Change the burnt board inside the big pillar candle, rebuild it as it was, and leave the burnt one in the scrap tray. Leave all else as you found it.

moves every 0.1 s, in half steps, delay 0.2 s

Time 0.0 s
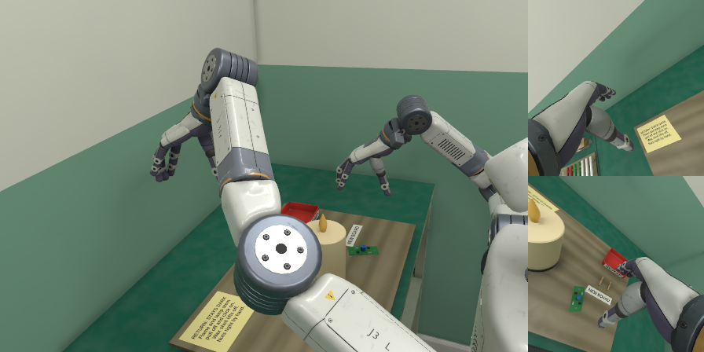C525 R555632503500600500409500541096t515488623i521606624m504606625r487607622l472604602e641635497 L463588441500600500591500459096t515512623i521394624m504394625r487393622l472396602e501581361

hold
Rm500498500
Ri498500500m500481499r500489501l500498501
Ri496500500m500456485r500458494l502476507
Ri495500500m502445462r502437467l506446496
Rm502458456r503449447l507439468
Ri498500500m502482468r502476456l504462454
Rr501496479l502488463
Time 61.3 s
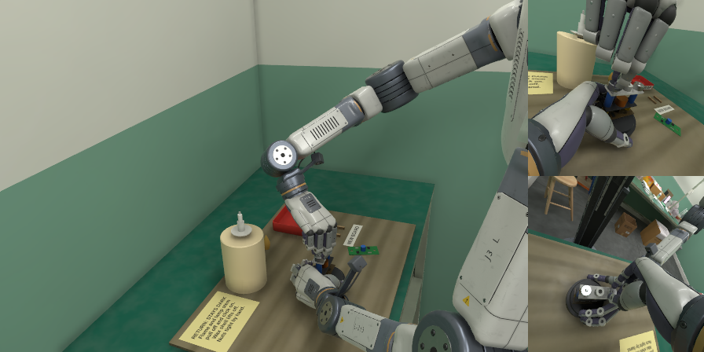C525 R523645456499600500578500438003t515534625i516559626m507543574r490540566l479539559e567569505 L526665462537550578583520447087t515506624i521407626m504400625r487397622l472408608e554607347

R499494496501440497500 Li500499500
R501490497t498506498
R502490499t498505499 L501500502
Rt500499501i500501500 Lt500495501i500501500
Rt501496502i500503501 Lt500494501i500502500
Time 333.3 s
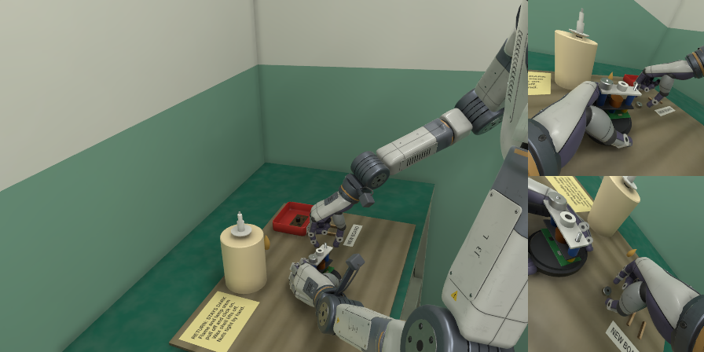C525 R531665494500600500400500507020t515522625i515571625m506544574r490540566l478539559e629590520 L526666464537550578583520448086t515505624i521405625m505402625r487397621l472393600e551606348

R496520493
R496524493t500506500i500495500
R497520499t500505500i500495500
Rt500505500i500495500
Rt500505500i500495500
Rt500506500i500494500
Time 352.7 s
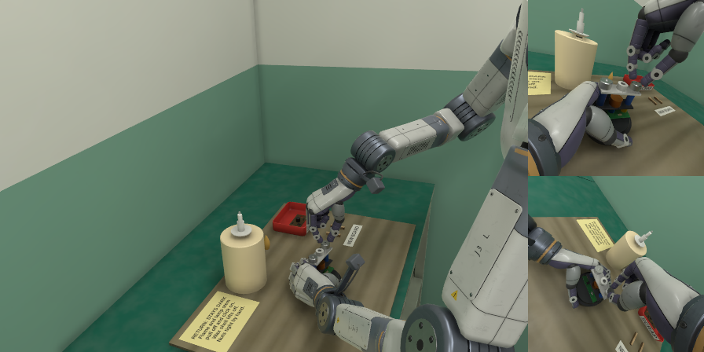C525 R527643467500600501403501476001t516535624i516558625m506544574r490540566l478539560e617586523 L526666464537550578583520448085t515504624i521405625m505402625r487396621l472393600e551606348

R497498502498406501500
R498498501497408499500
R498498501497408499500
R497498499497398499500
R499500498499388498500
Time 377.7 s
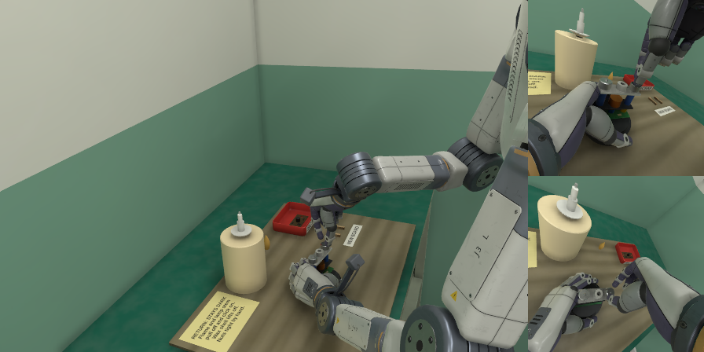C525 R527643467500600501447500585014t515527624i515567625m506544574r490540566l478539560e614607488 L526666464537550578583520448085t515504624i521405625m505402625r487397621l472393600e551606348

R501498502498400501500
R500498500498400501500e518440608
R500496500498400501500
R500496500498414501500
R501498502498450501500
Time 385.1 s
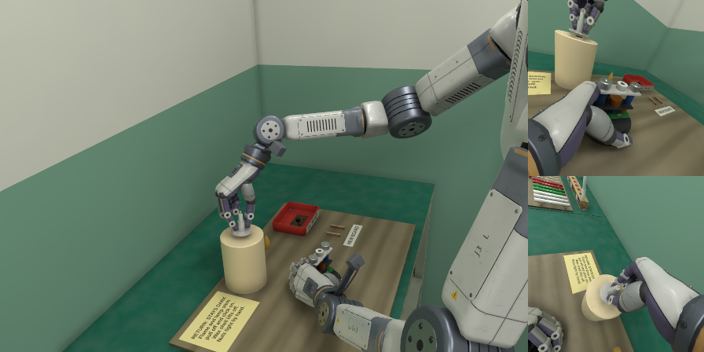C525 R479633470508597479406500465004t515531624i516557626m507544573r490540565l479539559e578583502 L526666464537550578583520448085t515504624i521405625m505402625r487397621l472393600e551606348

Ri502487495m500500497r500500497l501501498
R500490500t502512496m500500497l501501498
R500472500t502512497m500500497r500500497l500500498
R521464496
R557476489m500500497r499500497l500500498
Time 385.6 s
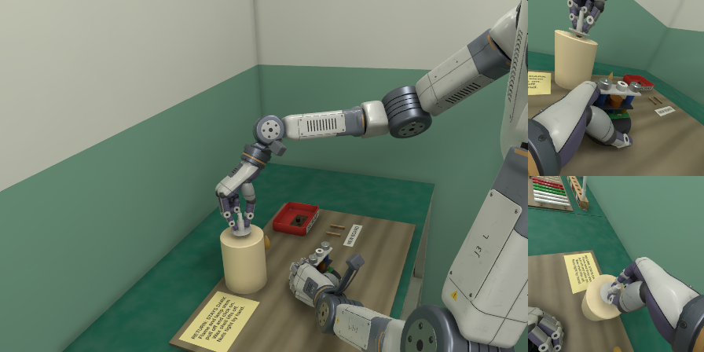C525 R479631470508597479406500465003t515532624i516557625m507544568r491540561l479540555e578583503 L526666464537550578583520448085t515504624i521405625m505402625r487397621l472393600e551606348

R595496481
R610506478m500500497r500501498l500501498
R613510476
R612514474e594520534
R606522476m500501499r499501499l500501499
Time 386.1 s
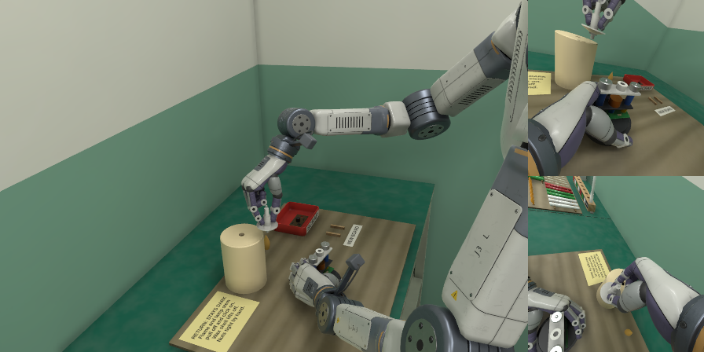C525 R500629466507598479406500465004t515532624i516557625m507544564r490541558l479541552e596589511 L526666464537550578583520448085t516504624i521405625m505402625r487397621l472393600e551606348

R594528479
R573532483
R548528490r500501499
R526520495
hold
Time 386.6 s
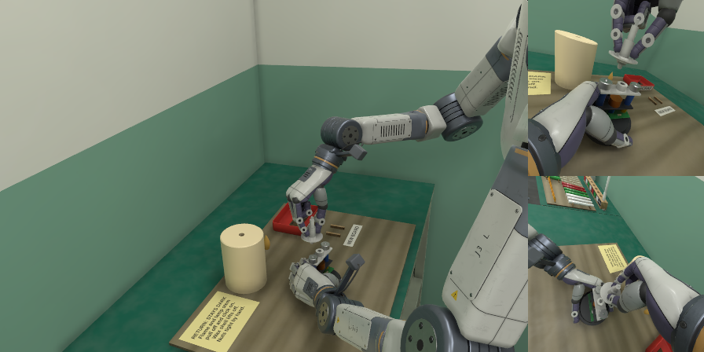C525 R521635462507598479406500465004t515532624i516557625m507545563r490542556l478542551e614593515 L526666464537550578583520448085t515504624i521405625m505402625r487397621l472393600e551606348

hold
R500500500
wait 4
R501506502501500497500
R503512501502500496500
R503514501
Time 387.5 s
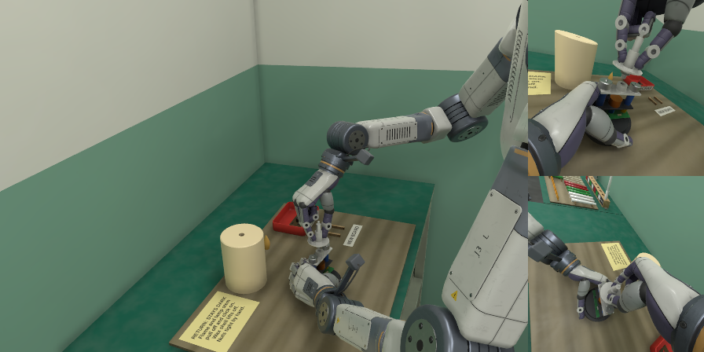C525 R522637461508597479406500465004t515532624i516557625m507545563r490542556l478542551e615593515 L526666464537550578583520448085t516504624i521405625m505402625r487397621l472393600e551606348

R501514502
R500512500
R500512500
hold
hold
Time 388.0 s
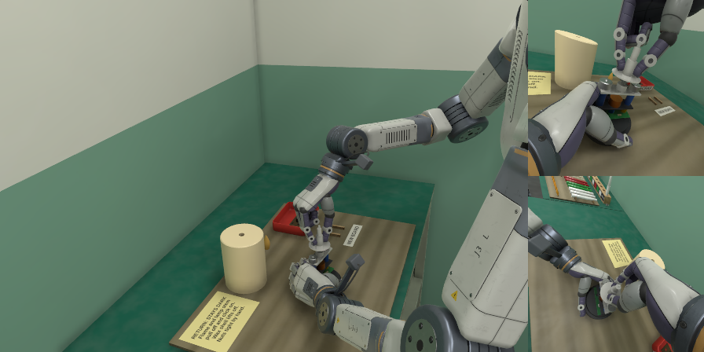C525 R523640462510598480406502465004t515532624i516557625m507545563r490542556l478542551e615593515 L526666464537550578583520448085t516504624i521405625m505402625r487397621l472393600e551606348

hold
R500504500
R500508500
R500514500
R500520500
R502526499
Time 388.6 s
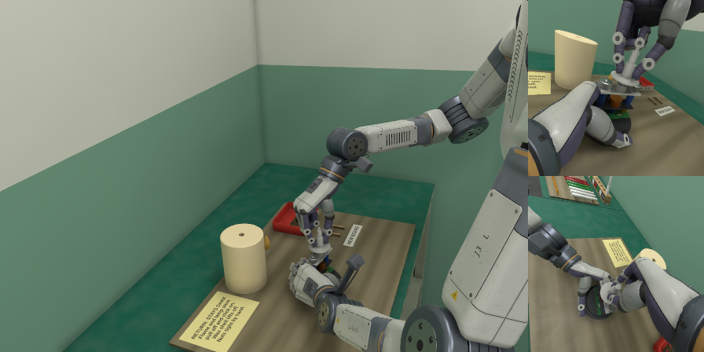C525 R522641462509598480406502465004t515532624i516557625m507545563r490542556l478542551e615594514 L526666464537550578583520448085t515504624i521405625m505402625r487397621l472393600e551606348

R503532501
R503534501
R503536501
hold
R503534501
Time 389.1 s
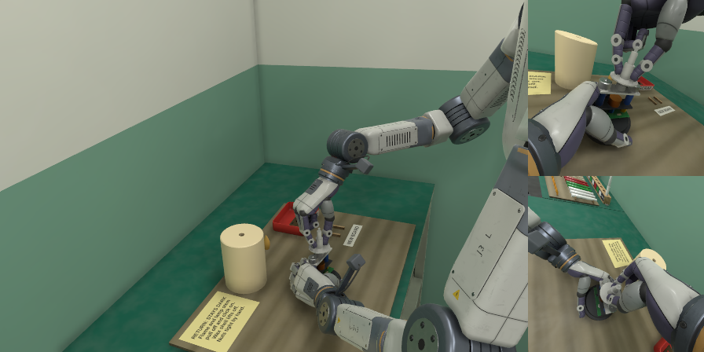C525 R522642462508598480406501465004t516531624i516556625m507545563r490542556l478542551e615594514 L526665464537550578583520448085t515503624i521405625m505401625r487397621l472393600e551606348

R503526501
R504516502
R504510502
R503504501
R503502501
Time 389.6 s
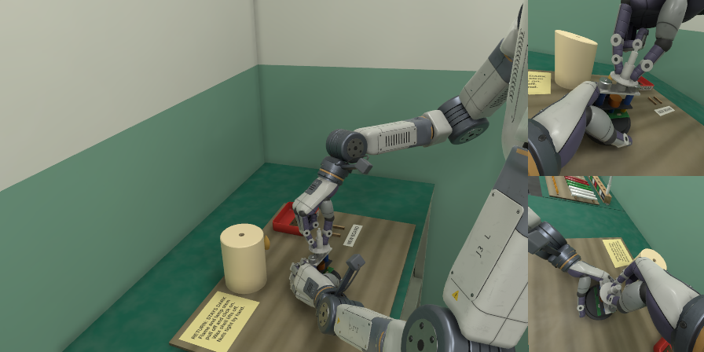C525 R522642461509598480407502465004t516531624i516556625m507545563r490542556l478542551e615594514 L526666464537550578583520448085t515504624i521405625m505402625r487397621l472393600e551606348

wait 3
R501502502t501511497i502488496r500501500
R501500502t501510498i502490497
R500496500t501509498
R500494500t501508498i502490497
R500494500t501507498i501490497
Ri501491497
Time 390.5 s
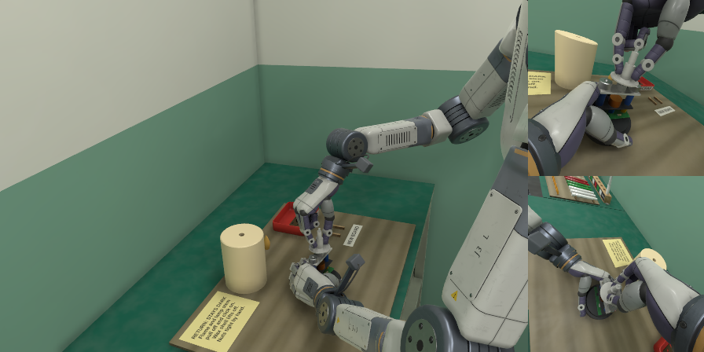C525 R523641462510598480406502465004t515532624i516558626m507545563r490543556l478542551e615594514 L526666464537550578583520448085t515504624i521405625m505402625r487397621l472393600e551606348

hold
Rt501507498
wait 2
Rt501503499i501495498
R500494500t500501500i500501500
Rt500498500i500502500
Rt500496500i499504500
Rt500490500i499512500m500500502r500499502l500499501
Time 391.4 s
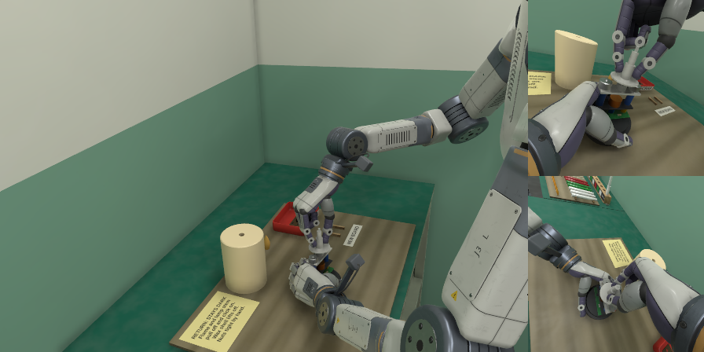C525 R523640462509598480406502465007t515530625i516559626m507545563r490543556l478542551e615593514 L526666464537550578583520448085t516504624i521405625m505402625r487397621l472393600e551606348

Rt500492500m500499505r500500504l500500503
Rt500496500m500499504r500499504l500499503
Ri500502500m499499507l501498506
Rt500501500i500500499m499500506r500497504
R500500500m499500505r500498504l500500503 Lt500499500m500501500r500501500
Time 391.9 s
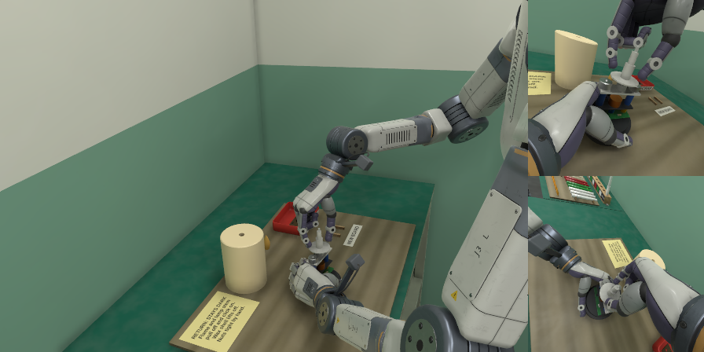C525 R523640462509598480406502465020t515523625i515571626m507543568r490542560l478540555e615593515 L526666464537550578583520448085t516504624i521405625m505402625r487397621l472393600e551606348

Rm500500502r500499505l500500502 L499500498t500501500m500501500r500501500
Rm500500502r500500502 Lt500502500i500498500m500498500r500498500l500498499
Rr500500502 Lt500504500i500495500m500495500r500496500l500496497
Ri500499500 L499500498t500509498i500489498m500489499r500489497l500490492
Lt500515494i500478491m499480493r500485492l498485486
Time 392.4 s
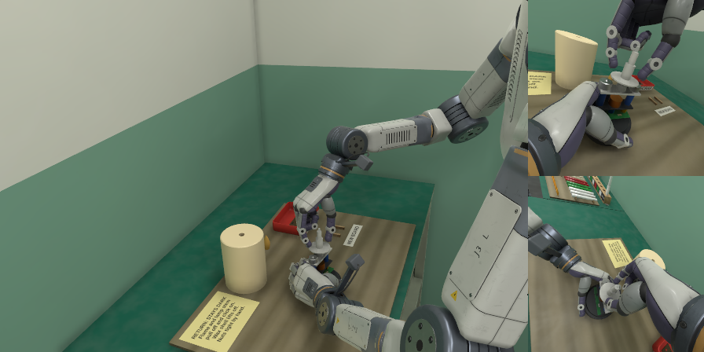C525 R523640462509598480406502465019t515523625i515571625m506543574r490540565l478539559e615593515 L526666464537550578583520448090t516507624i521403625m505401625r487395621l472391599e551606348

L500498500t498516492i500482491m499482492r500489493
Lm499489494r500493495l499496495
Lt499505496m500497498l501503503
Lt501502498l502506506
Ll501503504
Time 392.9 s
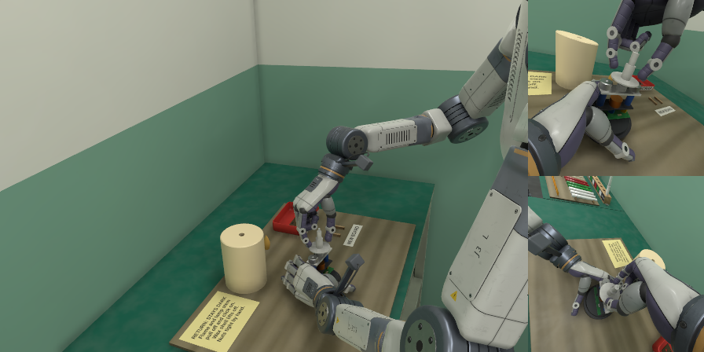C525 R523640462509598480406502465019t515523625i515570625m506543574r490540566l478539559e615593515 L526665464537550578583520448096t514525616i521382616m504380617r487380613l471379588e551606348

Ll501503503
L502500499
hold
hold
hold
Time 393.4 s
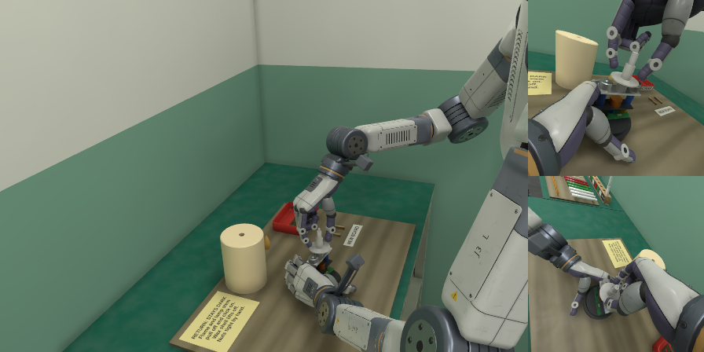C525 R523640462509598480406502465019t515523625i515570625m506543574r490540566l478539559e615593515 L526665463537550578583520448096t515526615i521381616m504380617r487380613l472384593e551606347

R500486500 L496496491
R500468500 L490492478
R500444500 L482488462
R503434505500502500500 L477488453502498499500
R516434532508512502500 L473492448512490492500
R531446566517524503500 L468496444521482484500e533506474
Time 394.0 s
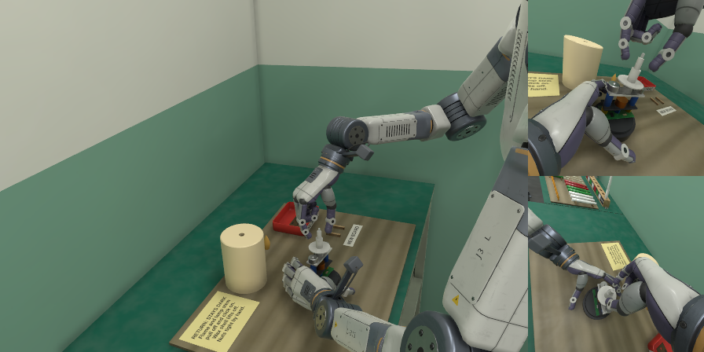C525 R523631462509598480406502465019t515523625i515570625m506543574r490540566l478539559e614591517 L523663457537550578583520448096t515526615i521381616m504380617r487380613l472384593e549604341

R545462590520532506500 L449496440525478479500
R549476597520534506500 L424490442526476478500
R546488592520534506500 L403482461527474480500
R538494583520532506500 L393478486527474480500
R528500565514520503500 L393472515527474480500
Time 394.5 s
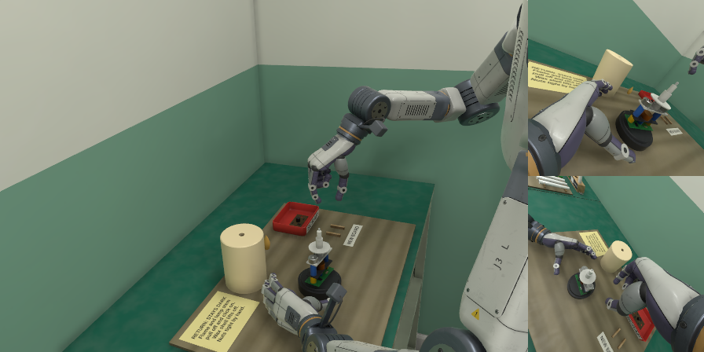C525 R532622482501600494401501489019t515523625i515570625m506543574r490540566l478539559e628585525 L508660445528528592593514467096t515526615i521381616m504380617r487380613l472384593e552604338

R520500545506508501500 L399472533525476479500
R511502524 L408472546525476479500
L419474548523476480500
L442480543516484487500
L462486530
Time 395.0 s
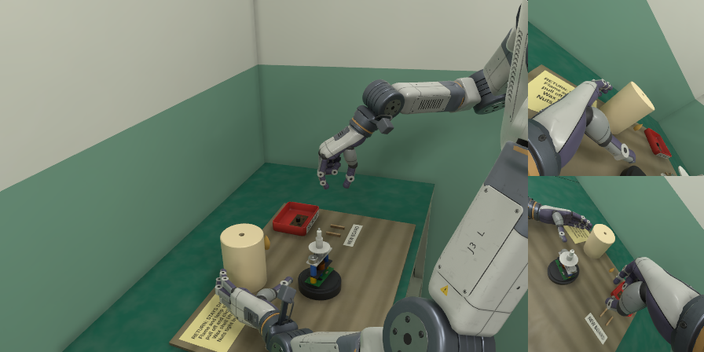C525 R537622492499600500400499499019t515523625i515570625m506543574r490540566l478539559e636581528 L483653452511503599599502489096t515526615i521381616m504380617r487380613l472384593e546604355

L481492515502498499500
hold
L500500500
hold
hold
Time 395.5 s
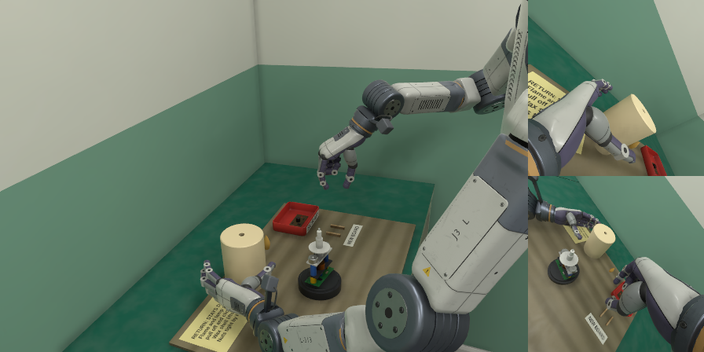C525 R537622492500600500400500499019t515523625i515570625m506543574r490540566l478539559e636581528 L478651456507500600600500493096t515526615i521381616m504380617r487380613l472384593e544603361

L500500519t500496503i500504503m500506504r500505503l500503503
L502500539t500495503
L505498562i500504503m500506503r500504503l500504503
R499500503 L506500568i500505503m500506503r500504503l500505504
L506500556i500505503m500505503r500504503l500505504
L504502536t500498501i500505503m500504503r500505503l500505504
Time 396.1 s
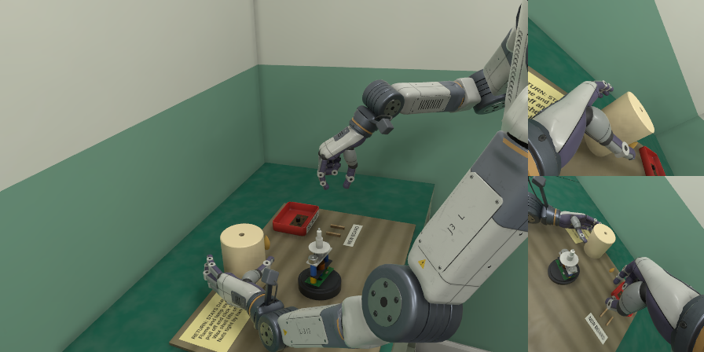C525 R537622492500600500400500499019t515523625i515570625m506543574r490540566l478539559e636581528 L479650464508499600600500492096t515521618i521385619m504387621r487385616l472388596e543602371

L501500516t500497501i500505503m500505502r500505503l500504503
Lt500497502i500505503m500505502r500505503l500507504
L499500498t500496503i500506503m500505501r500505502l500506504
Li500501500m499504500r500506501l500504502
Lm499505500r500505500l500500501
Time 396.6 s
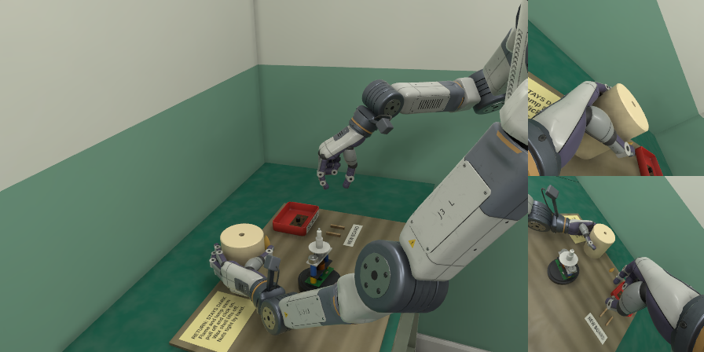C525 R536622492500600500400500498019t515523625i515570625m506543574r490540566l478539559e636581528 L479650471507500600600500493096t515517620i521392624m505394625r487392621l472396602e543601377

Lt500499500m500505500r500505500
Li500499500m500505500r500505500
Lt500497501m501500500r500502500
Lt500482505i500506502m500502500r500501500l500501501
Lt500469506i500514503m500506500l500502501
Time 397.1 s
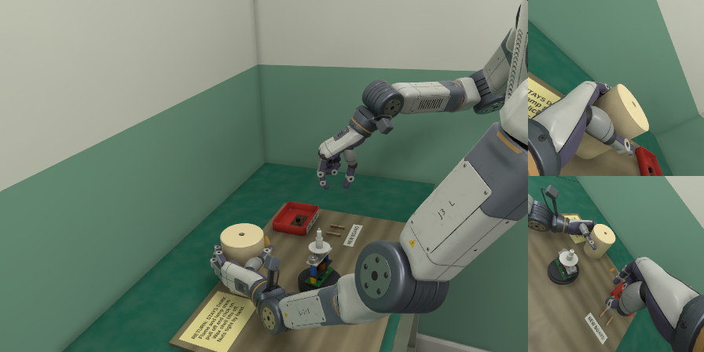C525 R536622492500600500400500499019t515523625i515570625m506543574r490540566l478539559e636581528 L479651471507500600600500493096t515517621i521392623m504401625r487400622l472398604e543601377

Lt501461505i499518504m500510501r500506501
Lt500465503m500512500r500508501
Lt500467503m500513500r501509501l500499500
Lt499468503i500515503
Ll500502501
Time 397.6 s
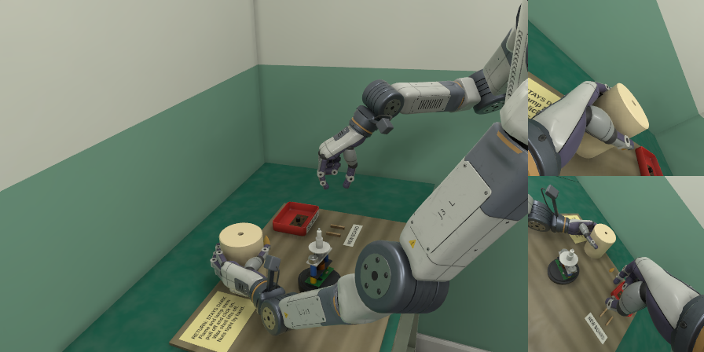C525 R536622492500600500400500499019t515523625i515570625m506543574r490540566l478539559e636581528 L479650471507500600600500493096t516509624i520396624m504399625r487399621l472399604e543601377

Lt498468503l500504502
hold
L500490500500502500500t496468503l500504502
L497468499500506500500
L500436500500510500500
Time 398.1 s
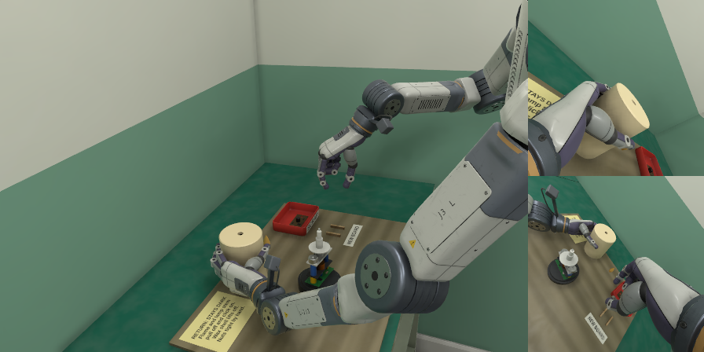C525 R536622492500600500400500499019t515523625i515570625m506543574r490540566l478539559e636581528 L479650471508500600600500492096t517509624i520397624m504400625r487400621l472400604e543601376

L506406498500514500500t495468503i501513503r501509501l501504502
L518388495500516500500
L529384493500516500500
L541388493501516502500t494468503
L552394492501518502500
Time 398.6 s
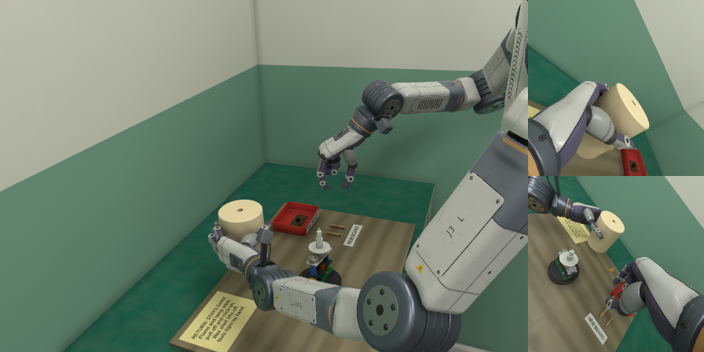C525 R536622492500600500400500498019t515523625i515570625m506543574r490540566l478539559e636581528 L482629470518501598598499482096t516510623i520397624m504400625r487400622l472400605e540601356

L567408489503518501500
L581418485502518499500
L593438482502516499500
L601452479501516502500
L604472480501516502500
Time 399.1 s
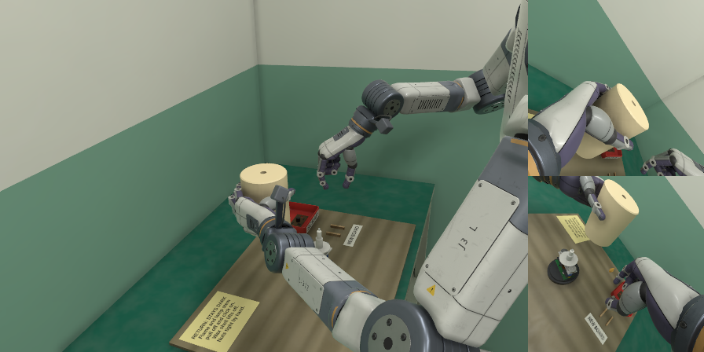C525 R536622492500600500400500498019t515523625i515570625m506543574r490540566l478539559e636581528 L499608466532500595595499468096t515510623i520397624m504400625r487400622l472400605e539598339

L598486481501516502500
L580500483500512500500
L554504488t495469503i501512503m501512501
L533504492
hold
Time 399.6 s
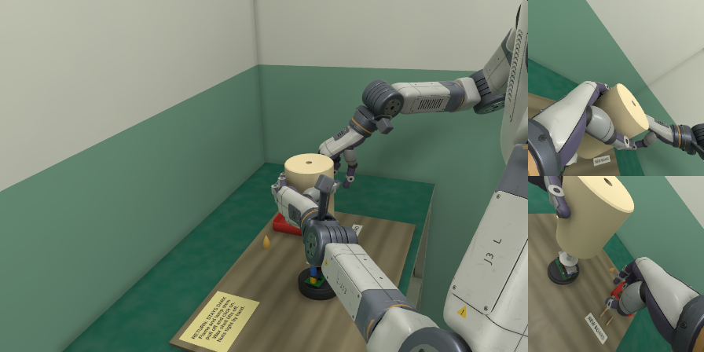C525 R536622492500600500400500499019t515523625i515570625m506543574r490540566l478539559e636581528 L521605462541501591591500459096t514510623i520397624m504400625r487400622l472400605e546599330

hold
L498500501
hold
hold
hold
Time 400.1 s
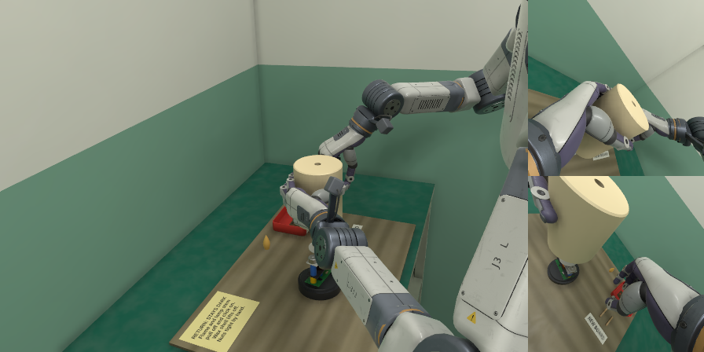C525 R536622492500600500400500499019t515523625i515570625m506543574r490540566l478539559e636581528 L523605462541501591591500459096t514510623i521397625m504401626r487400622l472400605e547599330

L502510499
L502522499t497469503r500509501
L502538499
L502548499
L502564499
L500576500501500502500e517516522
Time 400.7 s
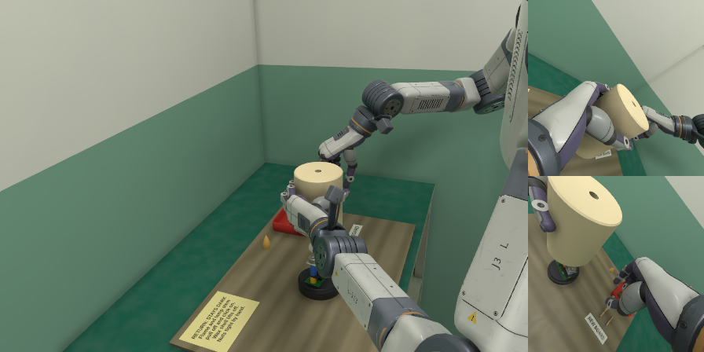C525 R536622492500600500400500499019t515523625i515570625m506543574r490540566l478539559e636581528 L523612461541500591591500459096t514510623i521398625m504401626r487400622l472400605e548600331

L500586500e518518527
L500586500
L500584500
L500578500
L500562500t498470503i501511502
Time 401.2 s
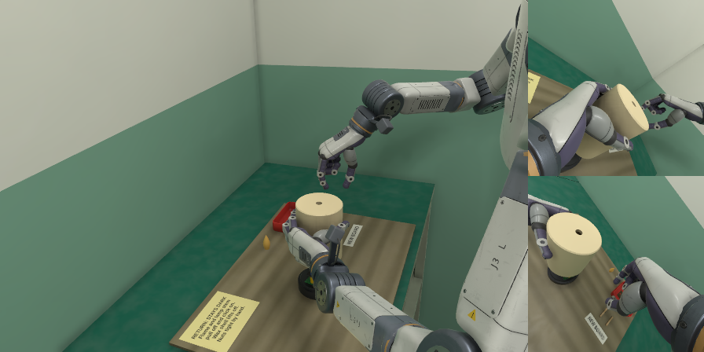C525 R536622492500600500400500499019t515523625i515570625m506543574r490540566l478539559e636581528 L523632461541500591591501459096t514510623i521398625m504401626r487400622l472400605e551604337

L500540500
L500520500
hold
hold
hold
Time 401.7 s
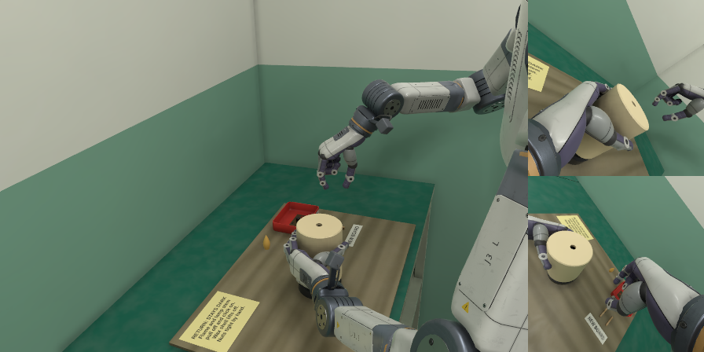C525 R536622492500600500400500499019t515523625i515570625m506543574r490540566l478539559e636581528 L523641461541500591591501459095t514510623i521399625m504401626r487401622l472400605e552605342

hold
R479500504500496500500t500498500i500502500 L500506500
R452500510500490500500 L498512501
R418504518500484500500 L498516501
R397512522500482500500 L498514501
R385520525500482500500 L500514500
R388530526500482500500 L500512500
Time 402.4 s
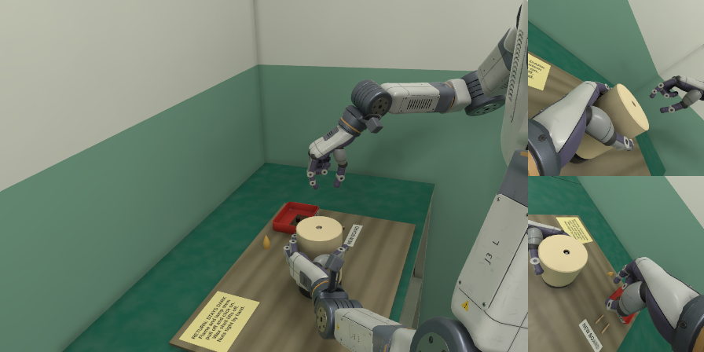C525 R526623495500600500400500491022t515521625i515572625m506543574r490540566l478539559e624583527 L523643461541500591591501459095t514510623i521399625m504401626r487401622l472400605e552605343

R396546523501480502500 L500508500
R406562521501480502500
R420582517501482502500
R435596514501482502500 Lt499471503i500509502m500512500r501510502l500504502
R456602510501484502500
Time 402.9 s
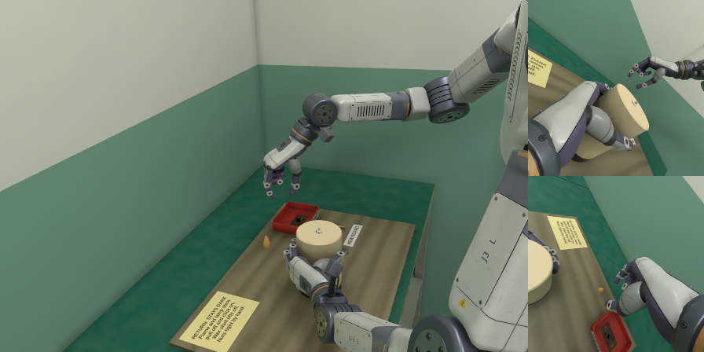C525 R500633500500600500403500475022t515521625i515572625m506543574r490540566l478539559e602584520 L523645462541500591591501459095t514510623i521399625m504401626r487401622l472400605e552606344

R474596508501486502500
R489578505 Lr501508501
R497554502
R500528500
R502510499 Lt497471503
